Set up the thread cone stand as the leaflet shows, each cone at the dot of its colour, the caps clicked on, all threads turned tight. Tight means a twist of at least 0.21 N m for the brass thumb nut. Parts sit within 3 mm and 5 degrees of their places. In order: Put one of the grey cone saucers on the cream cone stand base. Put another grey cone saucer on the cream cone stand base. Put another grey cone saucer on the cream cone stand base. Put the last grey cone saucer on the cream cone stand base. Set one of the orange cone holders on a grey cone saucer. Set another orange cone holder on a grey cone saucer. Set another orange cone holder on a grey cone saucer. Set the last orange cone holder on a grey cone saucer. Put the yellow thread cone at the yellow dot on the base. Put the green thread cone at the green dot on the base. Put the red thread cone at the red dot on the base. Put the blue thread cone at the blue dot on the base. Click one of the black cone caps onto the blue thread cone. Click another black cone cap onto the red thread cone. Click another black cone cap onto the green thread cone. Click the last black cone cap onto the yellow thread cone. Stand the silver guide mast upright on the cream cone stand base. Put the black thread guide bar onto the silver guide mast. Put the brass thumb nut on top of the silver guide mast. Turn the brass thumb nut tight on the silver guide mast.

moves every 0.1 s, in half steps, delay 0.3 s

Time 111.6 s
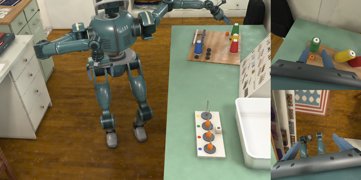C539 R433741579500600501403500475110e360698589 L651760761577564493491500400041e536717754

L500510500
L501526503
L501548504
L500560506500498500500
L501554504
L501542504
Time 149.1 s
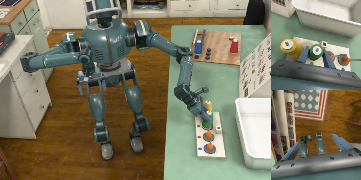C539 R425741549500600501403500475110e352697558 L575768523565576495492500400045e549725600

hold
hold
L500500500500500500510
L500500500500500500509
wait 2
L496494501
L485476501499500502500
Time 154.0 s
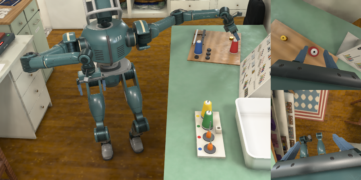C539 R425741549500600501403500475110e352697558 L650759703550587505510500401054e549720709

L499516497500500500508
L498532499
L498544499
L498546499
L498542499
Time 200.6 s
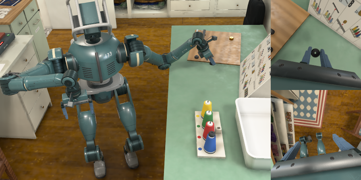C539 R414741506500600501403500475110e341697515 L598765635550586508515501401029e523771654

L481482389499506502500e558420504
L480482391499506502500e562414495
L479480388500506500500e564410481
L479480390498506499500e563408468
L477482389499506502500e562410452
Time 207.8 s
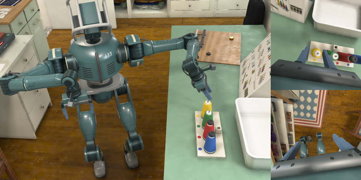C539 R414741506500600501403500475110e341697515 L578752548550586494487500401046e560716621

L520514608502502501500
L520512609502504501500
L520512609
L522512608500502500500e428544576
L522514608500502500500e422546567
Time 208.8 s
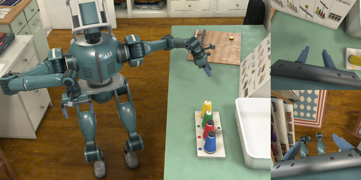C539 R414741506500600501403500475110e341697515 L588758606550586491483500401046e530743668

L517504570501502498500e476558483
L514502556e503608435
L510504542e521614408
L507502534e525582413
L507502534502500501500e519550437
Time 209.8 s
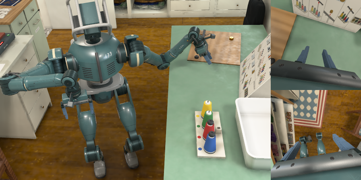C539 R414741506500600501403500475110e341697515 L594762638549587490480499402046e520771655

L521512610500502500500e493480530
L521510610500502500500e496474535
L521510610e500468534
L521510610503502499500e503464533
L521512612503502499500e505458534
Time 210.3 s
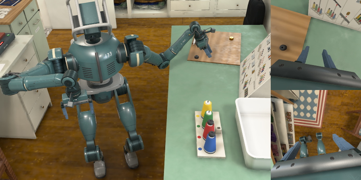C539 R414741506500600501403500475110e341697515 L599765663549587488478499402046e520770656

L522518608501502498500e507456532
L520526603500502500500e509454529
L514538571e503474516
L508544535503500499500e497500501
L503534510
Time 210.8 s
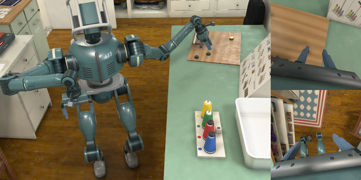C539 R414741506500600501403500475110e341697515 L604769691548586487476499403046e521761665

hold
hold
hold
hold
hold
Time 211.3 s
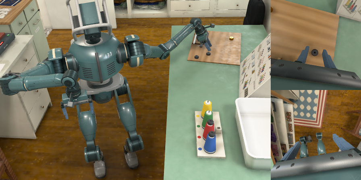C539 R414741506500600501403500475110e341697515 L605776698549587487475500403046e521759666

L500522500
L498542499
L498550499
L500542500
L500526500
L500510500
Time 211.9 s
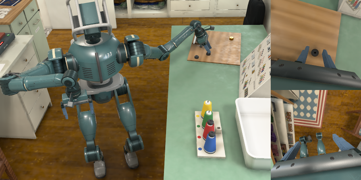C539 R414741506500600501403500475110e341697515 L605782698548587488475500403046e520761666

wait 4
L498502499
hold
hold
hold
L500500500500500500460
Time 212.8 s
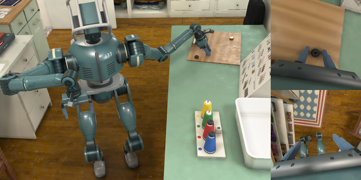C539 R414741506500600501403500475110e341697515 L604787697549587488475500403046e519763665

L500500500500500500460
L500500500500500500460
hold
hold
hold
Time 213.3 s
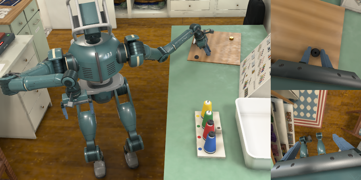C539 R414741506500600501403500475110e341697515 L604787697548587488475500403030e519763665

L501486498
L500464494
L496450471e504502495
L491454433500498500500e499524480
L488466404e495540466
L488474393498498499500e505544453
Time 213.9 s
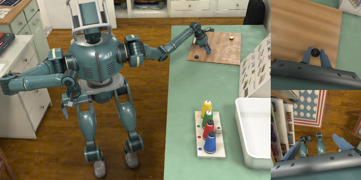C539 R414741506500600501403500475110e341697515 L604782696549587488475500403029e519762665

L487478389498498499500e514546439
L488478387499496502500e520542435
L486478386499496502500e519534437
L487478389e518526440
L487480389498498499500e517522442
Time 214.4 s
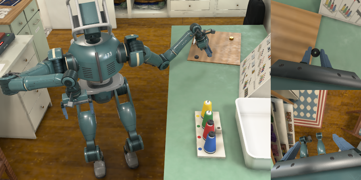C539 R414741506499600501403500475110e341697515 L601774671549586489478500403029e520771655

L487480389e515516452
L486478388500498500500e506506483
L502502501500500500500
hold
L501500498
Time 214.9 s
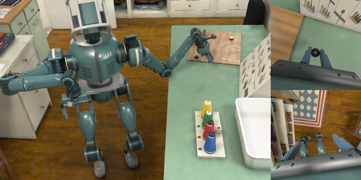C539 R414741506500600501403500475110e341697515 L599769648549586490480500402029e524778642

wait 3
L502498501
L507490498
L514476497500498500500e517480513
L517462494500496500500e523470519
L521450489500494500500e530462524
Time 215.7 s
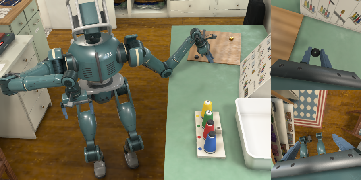C539 R414741506500600501403500475110e341697515 L599769648550586490480501402029e524778642

L525442484500494500500e535452528
L527436478500494500500e534442534
L526432471500494500500e534434536
L527428461e535426532
L527420448500496500500e540418523
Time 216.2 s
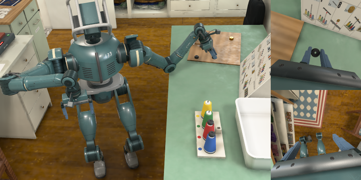C539 R414741506500600501403500475110e341697515 L604758645550586492484501401029e530770647

L527414433500496500500e546408513
L524410411500496500500e552400498
L520410388e552400481
L514418369e554404456
L503434352e550418439
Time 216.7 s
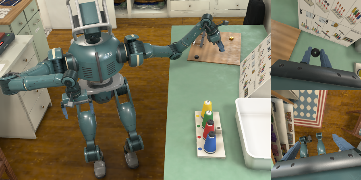C539 R414741506500600501403500475110e341697515 L611738634550586495489501401029e541749654

L491454339e544432427
L479472330498502499500e538440420
L465492321e531444415
L447518312498502499500
L431546311
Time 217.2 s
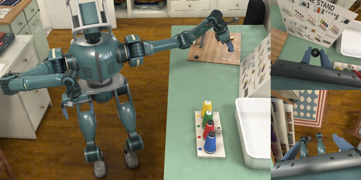C539 R414741506500600501403500475110e341697515 L614719598550586495490501401029e554725641

L421568326
L418580353499500502500
L416584380
L422582405497498501500
L429574427
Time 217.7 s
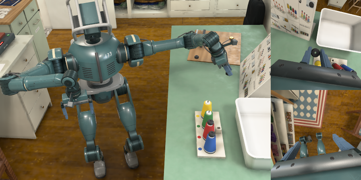C539 R414741506500600501403500475110e341697515 L599725550551586495489501401029e560713618

L441564446499496502500
L452550461
L467536475500498500500
L481520487
L493508495
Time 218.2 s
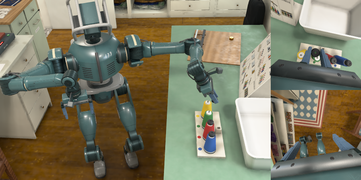C539 R414741506500600501403500475110e341697515 L580745526550587496491500400029e560713601

L498502499
hold
hold
hold
hold
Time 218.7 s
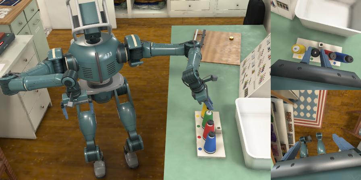C539 R414741506500600501403500475110e341697515 L575750522550587496492500400029e559714597

L500506500
L499514502
L499518502
L499518502
L500518500
L500518500
L500518500
L500518500
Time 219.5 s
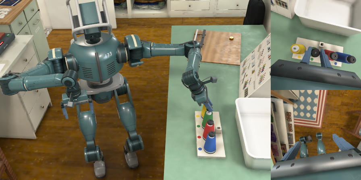C539 R414741506500600501403500475110e341697515 L575753523550587496492500400029e559715598

L500520500
L500520500
L499526502
L499534502501500503500
L498538499
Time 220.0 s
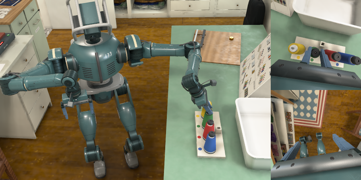C539 R414741506500600501403500475110e341697515 L575758523550586496492500400029e559716598

L498542499
L498538499
L499530502
L500522500
L500516500
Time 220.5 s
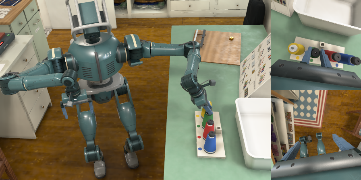C539 R413741506500600501403500475110e341697515 L575758523552585495493498400029e559717598

L498514499
hold
hold
L501502498500500500500
hold
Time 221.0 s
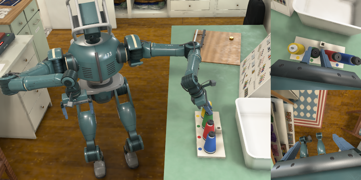C539 R414741506500600501403500475110e341697515 L575758523551586495492499400029e559717599

hold
hold
L500500500
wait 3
L500500500500500500517
hold
hold
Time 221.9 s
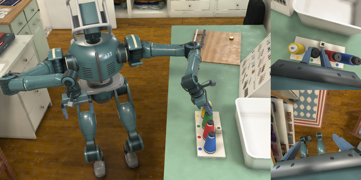C539 R414741506500600501403500475110e341697515 L575758523551586495492499400029e559717599

hold
L497498501
L488488504503500503500
L481470510
L485440522
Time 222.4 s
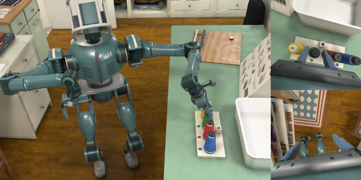C539 R414741506500600501403500475110e341697515 L575758523551586495492499400046e559717599

L498428542500496500500
L505456568500488500500
L509498591500482500500
L510530602500478500500
L509540603500476500500
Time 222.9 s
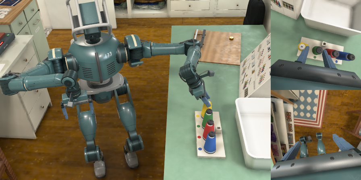C539 R414741506500600501403500475110e341697515 L572746529550586497494500400046e560715601

L508544601502474501500
L508546601501474503500
L508546601499476502500
L508544601500476500500
Re500500500 L506544600500476500500e472514583
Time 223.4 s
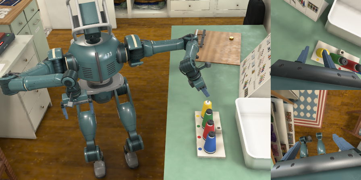C539 R414741506500600501403500475110e341697515 L575754556550586507515500401046e560718622

L506544600502476501500
L507544596499476502500
L506542594500478500500
L504534572500482500500
L504524548502488501500
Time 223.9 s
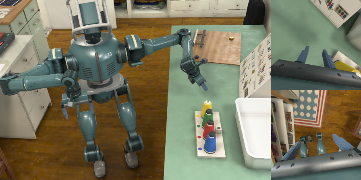C539 R414741506500600501403500475110e341697515 L577766582547587518536500407046e553721645

L502512524e488506515
L501504509500498500500
L500500500
hold
B500500501
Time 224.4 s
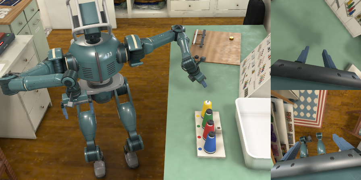C539 R414741506500600501403500475110e341697515 L578772596544587523547500411046e545721657

B499503509
B496508523
B493514539
B490519553
B488523563
B487525571
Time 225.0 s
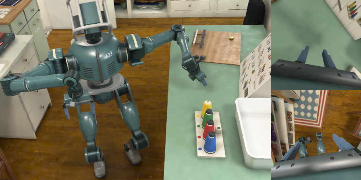C539 R418741506500600501404500473110e345697514 L579772601544586525549500413046e545722662

B486526574
B486526574
B487524570
B489521562
B491518551
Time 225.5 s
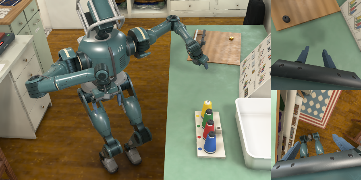C539 R451741517499600501413500451110e378697508 L586773646537587534568500427046e539722697

B494513537
B496508522
hold
hold
hold
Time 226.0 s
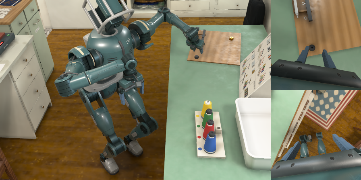C539 R478741533499600500425499434110e409697508 L583773688529587540582499442046e526722728

hold
hold
L501516503
L503534503
L502548505
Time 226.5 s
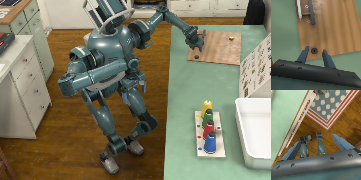C539 R480741534499600501425500433110e410697509 L583772690529587541582500443046e525722729

L501552504
L501546503
L500536500
L501520498
hold
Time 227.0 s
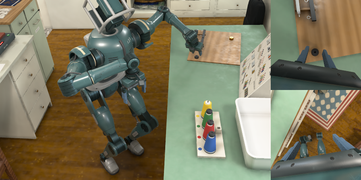C539 R480741534499600501426500433110e410697509 L583781691529586541582500443046e526721729

hold
L499500502
L499500502500500500460
L500500500500500500460
L500500500500500500460
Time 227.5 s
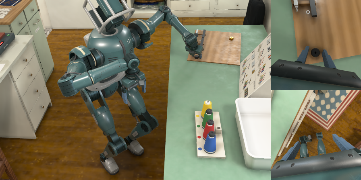C539 R480741534499600501426500433110e411697509 L583786691529586541582500443046e528720729

L500500500500500500464
hold
hold
L499498497
L499484485500502500500
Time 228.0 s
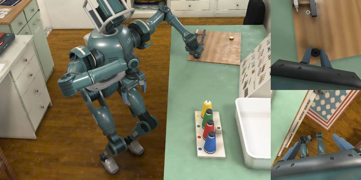C539 R480741534499600501426500433110e411697509 L583786691529586541582500443029e527720729

L500472466500506500500e516506491
L499468434500514500500e538508478
L496472405500520500500e561504463
L495474392500522500500e574498450
L496474390500524500500e575498440
L495476392500524500500
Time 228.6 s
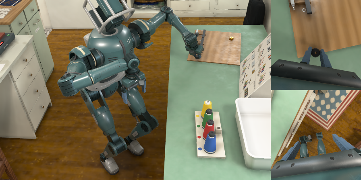C539 R480741534499600501426500433110e411697509 L583781681532586539578499438029e531721727

L496476390500522500500
L496476390500522500500
L496476390500522500500
L496474390500524500500
L496474390500522500500e548484405
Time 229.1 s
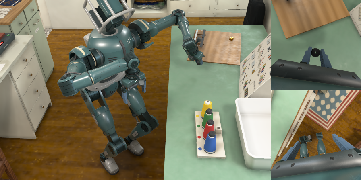C539 R480741534499600501426500433110e411697509 L582774652539586532564500423029e551720710

L496476388500522500500e542480403
L496476390500522500500e533480404
L494476389500524500500
L494474389498524499500
L496474388498524499500
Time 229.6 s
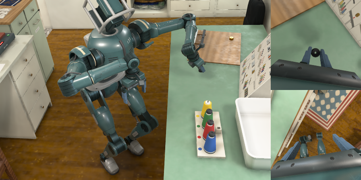C539 R480741534499600501426500433110e411697509 L581768622544586524547500412029e565717686

L496476388500524500500
L494476389500522500500
L494476389498522499500
L494476389498524499500e487478414
L494474387498524499500
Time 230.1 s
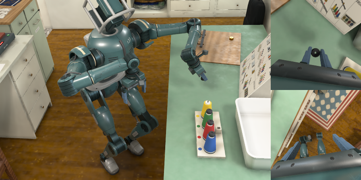C539 R480741534499600501426500433110e411697509 L579761593548586514527501404029e569713660

L494472387498524499500
L494476389500522500500
L494476389500522500500
L494478394498522499500
L496488418498518499500
